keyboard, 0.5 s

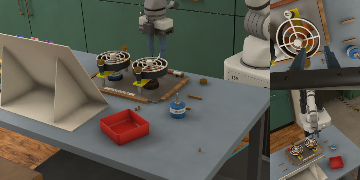R 37 547 1383, 0 100 0, 72 0 -70, 40. Base. Camera 699, -3 44 90, 100 7 0

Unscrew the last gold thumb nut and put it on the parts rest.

> a58 f6 s19 e19
